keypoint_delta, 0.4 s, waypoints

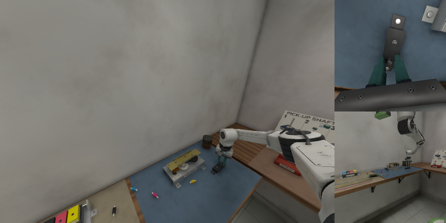R 371 610 579, 0 100 0, -83 0 56, 23. Base. Camera 1531, 0 37 93, 100 0 0

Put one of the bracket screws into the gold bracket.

R500500501482499511519499486 B500500500
